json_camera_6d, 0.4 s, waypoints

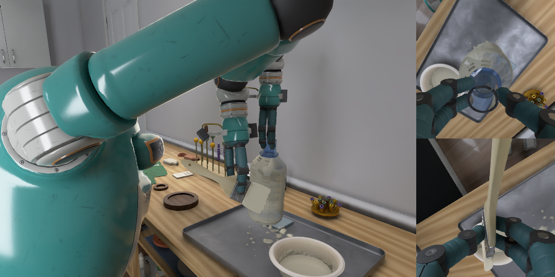R 68 102 618, 8 100 -3, -11 4 99, 1, tips 0 -7 145, 12 12 147, -12 11 146. L 159 6 759, 2 98 20, 32 -20 93, 25, tips 0 20 145, 12 -21 146, -12 -23 147. Base. Camera 447, -3 -98 -21
{"right": {"position": [0.068, 0.102, 0.618], "rotation": [-0.991, 0.075, -0.110, -0.108, 0.041, 0.993], "gripper": 0.001, "thumb": [0.000, -0.007, 0.145], "index": [0.012, 0.012, 0.147], "middle": [-0.012, 0.011, 0.146]}, "left": {"position": [0.159, 0.006, 0.759], "rotation": [-0.948, -0.044, 0.316, 0.318, -0.200, 0.927], "gripper": 0.025, "thumb": [0.000, 0.020, 0.145], "index": [0.012, -0.021, 0.146], "middle": [-0.012, -0.023, 0.147]}, "base": [0.000, 0.000, 0.000]}

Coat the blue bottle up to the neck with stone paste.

{"right": {"position": [0.111, 0.138, 0.595], "rotation": [-0.929, -0.353, -0.109, -0.030, -0.221, 0.975], "gripper": 0.000, "thumb": [0.000, 0.022, 0.125], "index": [0.012, -0.013, 0.134], "middle": [-0.012, -0.012, 0.134]}, "left": {"position": [0.158, 0.005, 0.758], "rotation": [-0.373, -0.184, 0.910, 0.928, -0.097, 0.361], "gripper": 0.011, "thumb": [0.000, -0.010, 0.130], "index": [0.012, 0.002, 0.136], "middle": [-0.012, 0.003, 0.136]}, "base": [0.000, 0.000, 0.000]}
